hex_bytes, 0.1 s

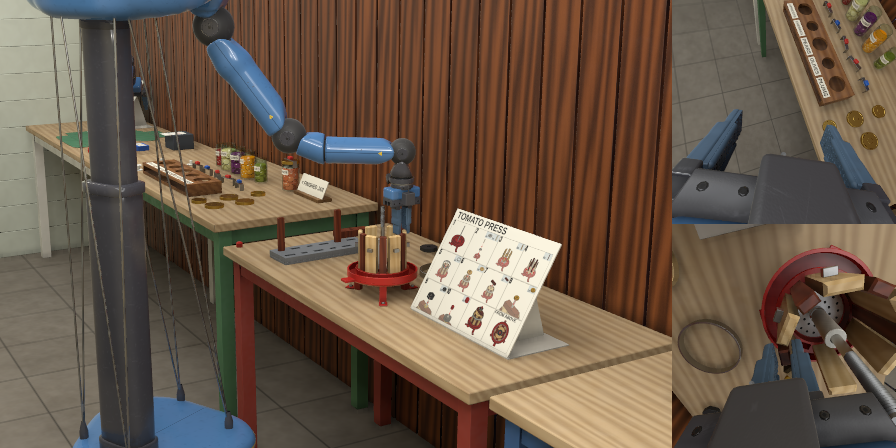R 182 731 2803, 0 100 0, -88 0 -48, 19. L -720 477 3564, -4 74 67, 100 0 6, 94. Base. Camera 1673, 0 25 97, 100 0 0

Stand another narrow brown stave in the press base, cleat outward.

800800800800800800B9D800800800800800800000800800800
